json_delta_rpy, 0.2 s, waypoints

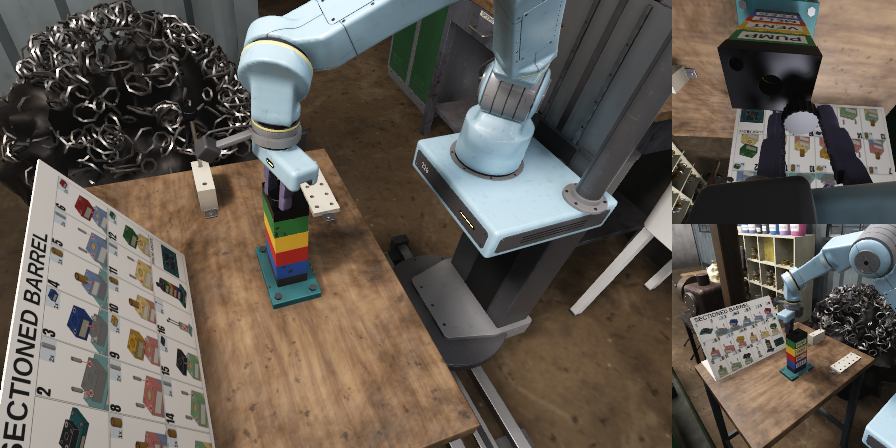R 593 138 232, 8 2 -100, -29 96 -1, 28. Base. Camera 707 621 667, -29 -63 -72, -93 35 7

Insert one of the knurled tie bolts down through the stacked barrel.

{"arm": {"position": {"x": -7.0, "y": 1.2, "z": -2.0}, "rotation": {"roll": 0.0, "pitch": 0.5, "yaw": -25.9}, "grip": 0.29}, "base": {"forward": 0.0, "left": 0.2, "turn_left": 0.0}}
